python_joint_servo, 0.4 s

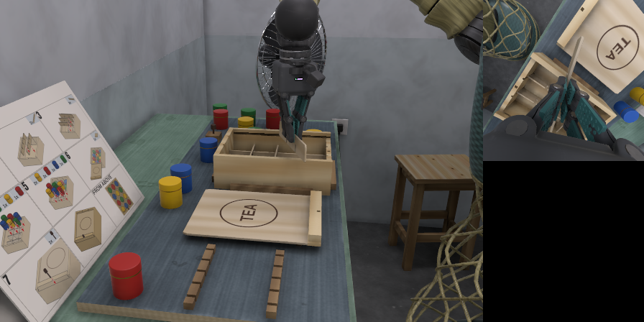R joints 131 30 50 121 -65 -61 -22, 607 -66 157, 1 1 -100, 100 5 1, 3. Torso joints 597. Base. Camera 857 827 469, -14 -91 -38, -99 16 -1
arm.servo_j([2.282, 0.530, 0.874, 2.103, -1.142, -1.056, -0.378])
arm.gripper.move(0.003)
torso.move(0.597)
base.move(0.000, 0.000, 0.000)

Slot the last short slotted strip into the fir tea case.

arm.servo_j([2.369, 0.626, 0.771, 2.213, -1.166, -1.035, -0.116])
arm.gripper.move(0.000)
